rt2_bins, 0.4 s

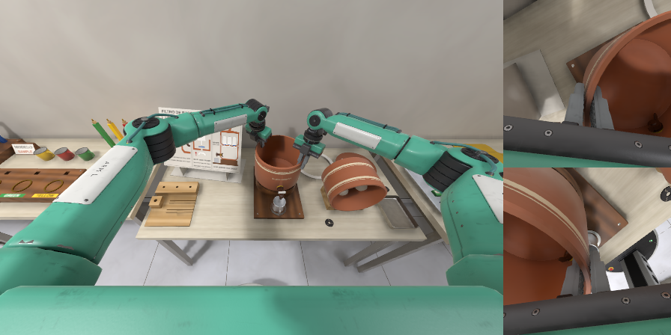R 628 -214 231, -20 16 -97, -62 -78 0, 9. L 767 -46 231, 21 -15 -97, -62 -79 -1, 9. Base. Head 0 48. Camera 138 -2 768, 66 0 -75, 0 -100 0

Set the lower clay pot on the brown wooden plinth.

0 127 129 133 128 128 125 255 129 127 133 128 128 126 255 128 128 128 128 128
